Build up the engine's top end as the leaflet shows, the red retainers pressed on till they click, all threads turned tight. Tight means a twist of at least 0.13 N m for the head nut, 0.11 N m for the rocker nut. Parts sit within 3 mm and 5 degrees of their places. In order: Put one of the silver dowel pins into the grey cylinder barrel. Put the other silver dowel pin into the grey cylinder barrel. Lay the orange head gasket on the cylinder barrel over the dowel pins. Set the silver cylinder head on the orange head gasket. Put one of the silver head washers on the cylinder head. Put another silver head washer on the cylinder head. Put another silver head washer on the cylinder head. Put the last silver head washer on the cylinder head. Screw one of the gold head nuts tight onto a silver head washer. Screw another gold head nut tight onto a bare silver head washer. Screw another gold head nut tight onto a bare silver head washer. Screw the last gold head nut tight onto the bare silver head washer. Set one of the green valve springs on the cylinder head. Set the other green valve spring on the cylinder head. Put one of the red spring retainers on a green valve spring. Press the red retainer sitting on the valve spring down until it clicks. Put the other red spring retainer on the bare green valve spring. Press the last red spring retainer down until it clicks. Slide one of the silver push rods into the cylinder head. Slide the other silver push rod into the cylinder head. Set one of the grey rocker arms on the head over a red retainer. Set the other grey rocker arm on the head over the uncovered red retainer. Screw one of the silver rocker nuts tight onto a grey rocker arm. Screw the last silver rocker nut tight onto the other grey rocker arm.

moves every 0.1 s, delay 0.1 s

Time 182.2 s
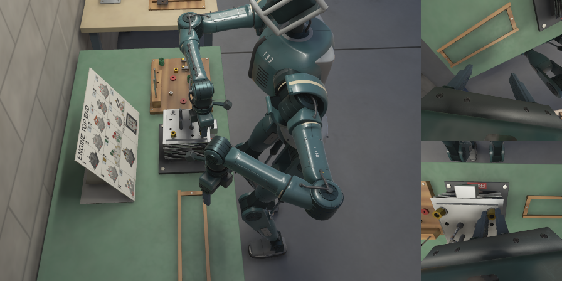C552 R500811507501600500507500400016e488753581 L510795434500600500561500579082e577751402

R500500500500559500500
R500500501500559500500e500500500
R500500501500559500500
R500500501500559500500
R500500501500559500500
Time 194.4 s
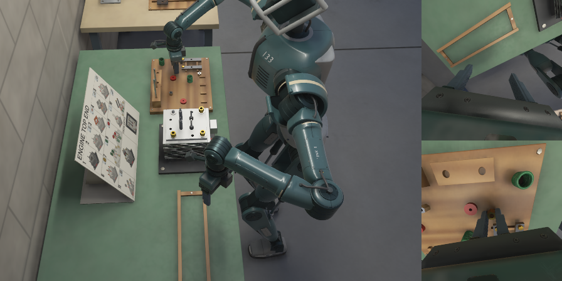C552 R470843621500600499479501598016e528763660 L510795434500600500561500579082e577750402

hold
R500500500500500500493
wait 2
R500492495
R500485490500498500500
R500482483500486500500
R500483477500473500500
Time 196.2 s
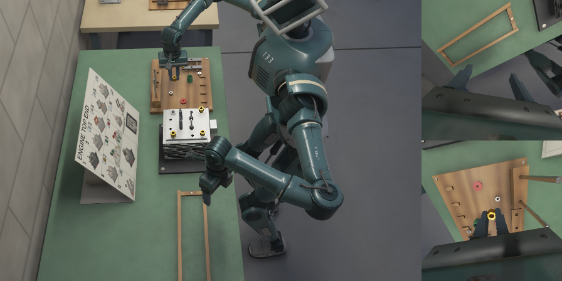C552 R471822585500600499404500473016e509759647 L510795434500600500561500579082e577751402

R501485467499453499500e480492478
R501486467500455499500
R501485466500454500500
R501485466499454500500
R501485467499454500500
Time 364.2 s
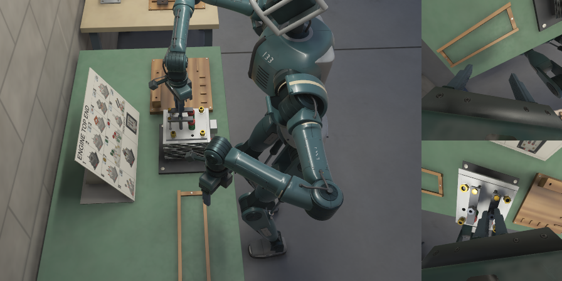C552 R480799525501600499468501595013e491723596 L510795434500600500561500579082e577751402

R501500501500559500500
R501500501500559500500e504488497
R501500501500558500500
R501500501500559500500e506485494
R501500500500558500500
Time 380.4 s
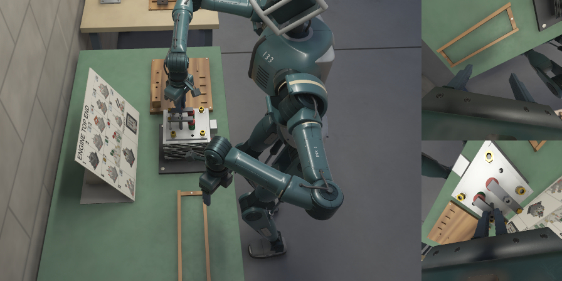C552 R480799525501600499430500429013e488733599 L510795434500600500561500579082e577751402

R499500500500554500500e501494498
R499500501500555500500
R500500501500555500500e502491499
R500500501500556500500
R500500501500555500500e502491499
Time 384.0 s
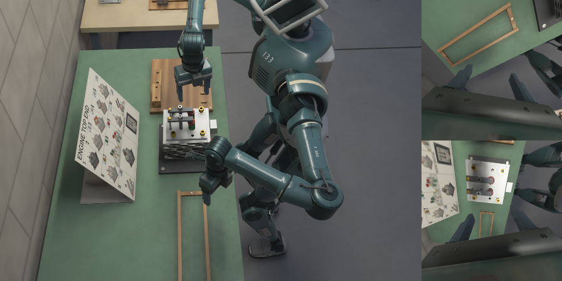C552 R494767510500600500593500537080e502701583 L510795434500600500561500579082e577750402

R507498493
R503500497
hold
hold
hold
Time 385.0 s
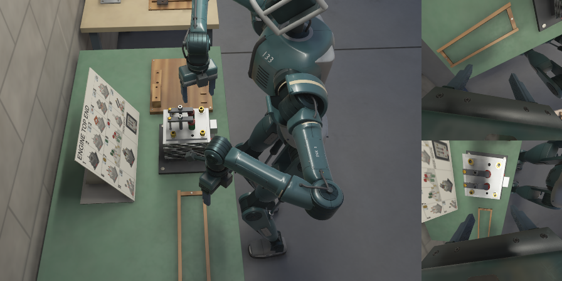C552 R497765507500600499593500537080e503701581 L510795434500600500561500579082e577750402

hold
hold
hold
hold
hold
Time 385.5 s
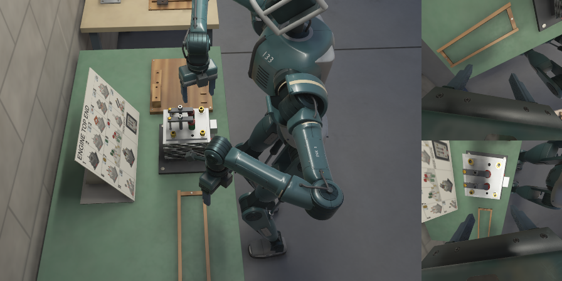C552 R497765507500600499593500537080e503701581 L510795434500600500561500579082e577750402

done
